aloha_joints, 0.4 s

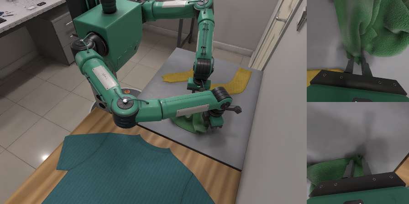R joints 87 31 -90 74 -92 88 9, 708 -203 775, 0 0 -100, 56 -83 -1, 24. L joints 103 7 -113 85 105 -71 -3, 590 -49 777, 1 1 -100, -97 -25 -1, 22. Torso joints 459. Base. Camera 710 -770 1531, -31 58 -75, 89 47 0
[1.803, 0.121, -1.969, 1.481, 1.833, -1.235, -0.044, 0.20, 1.517, 0.546, -1.569, 1.295, -1.604, 1.531, 0.158, 0.22, 0.459, 0.000, 0.000, 0.000]

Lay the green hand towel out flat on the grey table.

[1.792, 0.121, -1.965, 1.450, 1.838, -1.246, -0.073, 0.07, 1.514, 0.541, -1.571, 1.320, -1.605, 1.534, 0.188, 0.07, 0.459, 0.000, 0.000, 0.000]
